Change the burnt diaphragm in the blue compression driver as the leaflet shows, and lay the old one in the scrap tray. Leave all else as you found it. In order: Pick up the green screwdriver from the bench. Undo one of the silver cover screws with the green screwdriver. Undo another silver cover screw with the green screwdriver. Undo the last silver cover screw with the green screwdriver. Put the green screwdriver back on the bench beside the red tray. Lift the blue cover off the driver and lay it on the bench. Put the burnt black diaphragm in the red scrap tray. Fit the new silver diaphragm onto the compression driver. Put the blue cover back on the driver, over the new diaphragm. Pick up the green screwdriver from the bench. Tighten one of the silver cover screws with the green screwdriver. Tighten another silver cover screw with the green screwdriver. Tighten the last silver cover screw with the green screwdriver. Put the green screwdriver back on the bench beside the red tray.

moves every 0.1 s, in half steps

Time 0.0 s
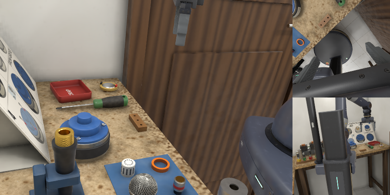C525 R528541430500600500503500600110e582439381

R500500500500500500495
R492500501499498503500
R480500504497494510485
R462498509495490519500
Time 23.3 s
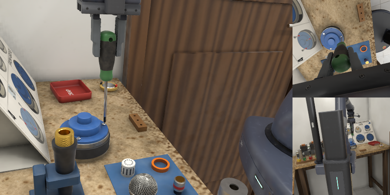C525 R488544390501600500596499529033e560444377

R503498501501612502500
R503498501501612502500
R504498500500612500500
R504498500500614500500
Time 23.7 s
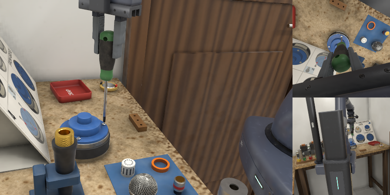C525 R489543390500600500585500447033e561444377

R504500500501604502500
R502508499501566502500
R500512500500522500500
R500508500
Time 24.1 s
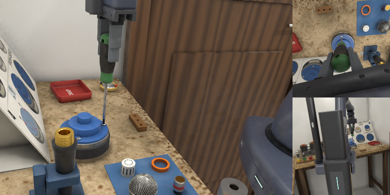C525 R489545390500600500558500418033e561444377

hold
hold
R501504502500452500500
R501504502500404500500
R500504500500386500500
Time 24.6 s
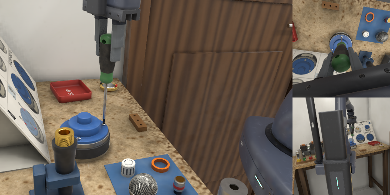C525 R489545390500600500582500442033e561444377

R500504500500386500500
R500504500499386498500
R500504500499386498500
R500504500501388497500
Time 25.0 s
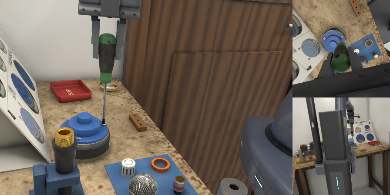C525 R488545390499600500597501524033e560444377

R502504499501386497500
R502504499499386498500
R502504499499386498500
R504504499502384499500
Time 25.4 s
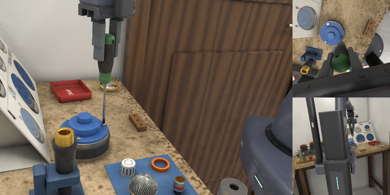C525 R488545390499600499545501589033e560444377

R504504499502386499500
R504504500501386497500
R504504500501384497500
R504504500502386499500
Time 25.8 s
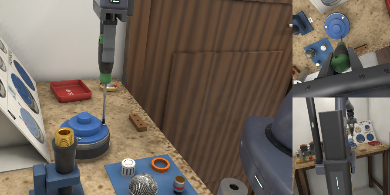C525 R488545389499600499462500592033e560444377

R504504500502386499500
R505504502502386499500
R503504503502384499500
R503504503502386499500
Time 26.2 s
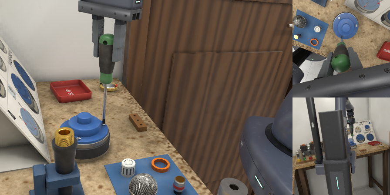C525 R488545389499600499405500532033e561444377

R503504503502386499500
R503504503502384499500
R503502503502394499500
R503496503502434499500
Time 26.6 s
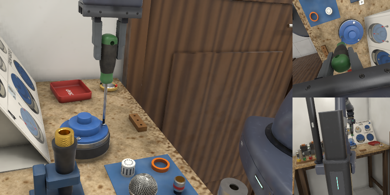C525 R489545389500600499412500452033e561444377

R501490504502482499500
R501490502502542499500
R500494500501590502500
R500498500501610502500
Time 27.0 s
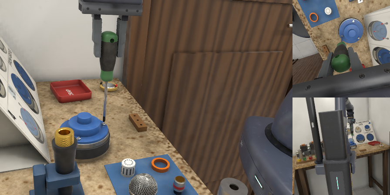C525 R489543389500600500403500474033e561444377

R500498500500612500500
R497498499500612500500
R500498500500614500500
R501500502500610500500
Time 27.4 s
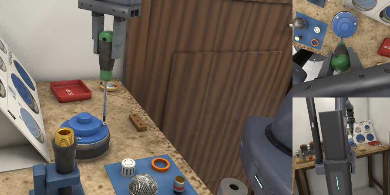C525 R488543389500600500417500556033e561444377

R501500502500612500500
R499500503500614500500
R499498503500612500500
R501498502500612500500
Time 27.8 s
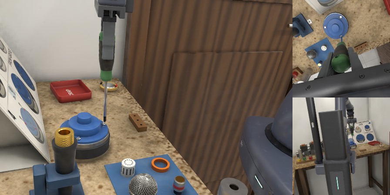C525 R488543389500600500489500599033e560444377

R501498502501612502500
R501500502501612502500
R503500503500610500500
R503498503500614500500
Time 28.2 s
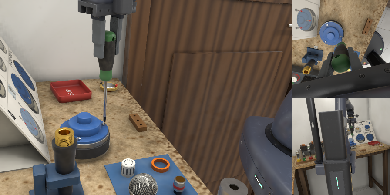C525 R488544390500600500567500574033e561444377

R503498501500614500500
R503498501500614500500
R503500503501612502500
R503498501501610502500
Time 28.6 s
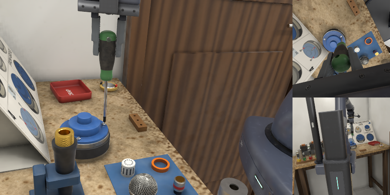C525 R488544390500600500600500497033e561444377

R503498501500612500500
R503498501500614500500
R504500500500606500500
R504506499500564500500
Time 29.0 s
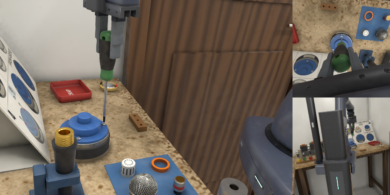C525 R489544390500600500565500424033e561444377

R502512499500522500500
R500510500
hold
hold
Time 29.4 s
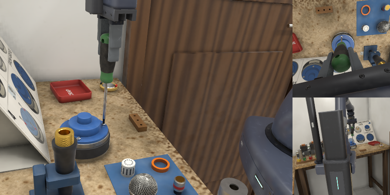C525 R489545390500600500557500418033e560444377

R501504502500452500500
R501504502500404500500
R500504500500388500500
R500504500500388500500
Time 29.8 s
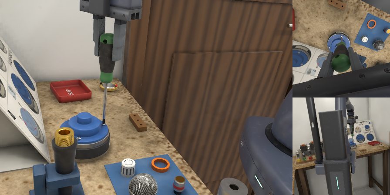C525 R489545390499600500592500461033e561444377

R500504500499386498500
R500504500499386498500
R500504500499386498500
R501504497501386497500
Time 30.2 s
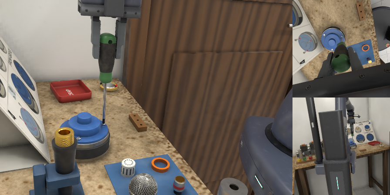C525 R488545390499600500590501543033e560444377

R501504497501384497500
R502504499499386498500
R504504500499384498500
R504504499501386497500
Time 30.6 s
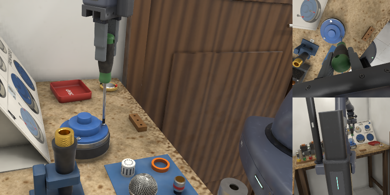C525 R488545389499600499525501597033e560444377

R504504499501386497500
R504504500501384497500
R505504502501386497500
R505504502502384499500
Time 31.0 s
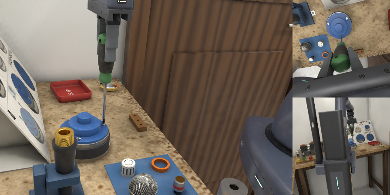C525 R488545389499600499443500582033e560444377

R505504502502388499500
R505504502502386499500
R503504503502384499500
R503504503502386499500
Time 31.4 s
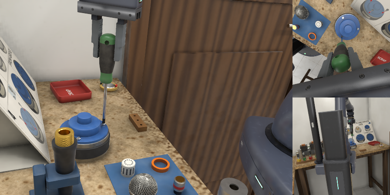C525 R489545389499600499401500512033e561444377

R503504503502384499500
R503502503502392499500
R503496503502432499500
R501490504502484499500
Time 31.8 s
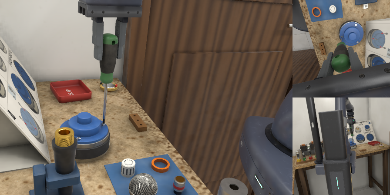C525 R489545389500600499417500444033e561444377

R501490502502544499500
R500494500502590499500
R500498500500608500500
R500498500500614500500
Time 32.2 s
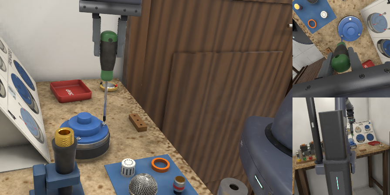C525 R489543389500600500400500495033e561444377

R500498500500614500500
R500498500501610502500
R498500501501610502500
R498500501500612500500
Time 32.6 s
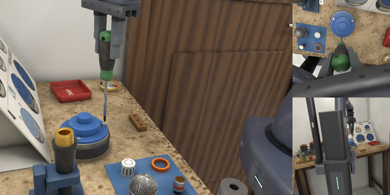C525 R488543389500600500431500573033e561444377

R499498503500612500500
R501498502500614500500
R501498502500614500500
R501500502500614500500
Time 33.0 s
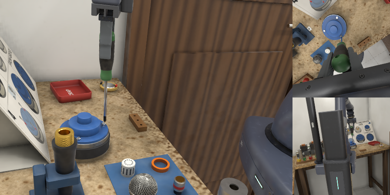C525 R488543389500600500510500600033e561444377

R501500504500612500500
R501498504501610502500
R503498503501612502500
R503498501500614500500
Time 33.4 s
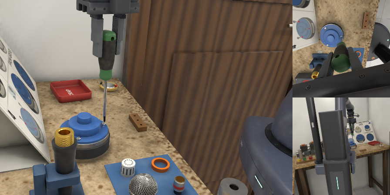C525 R488543390500600500582500557033e561444377

R503500501500610500500
R503500501500612500500
R503498501500612500500
R503498501501614502500
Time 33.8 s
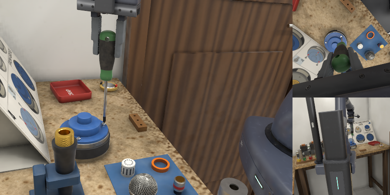C525 R488543390500600500597500476033e561444377

R504498500501612502500
R504500500500604500500
R503506501500564500500
R502512499
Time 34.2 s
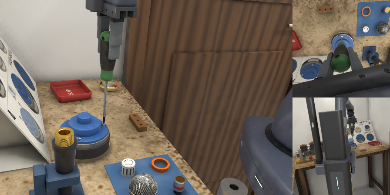C525 R489544390500600500558500419033e561444377

R502508499
hold
R501504502
hold
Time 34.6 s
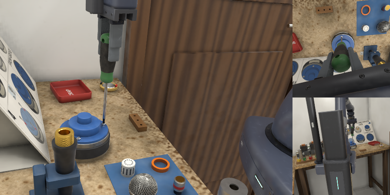C525 R489545390500600500558500418033e561444377

R501504502500492500500
R500504500500452500500
R500504500500410500500
R500504500500390500500
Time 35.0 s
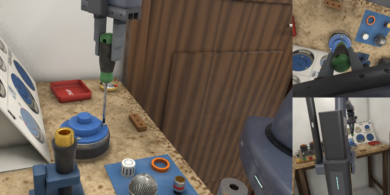C525 R489545390499600500588500452033e561444377

R500504500499384498500
R500504500499386498500
R500504500499388498500
R501504497499386498500
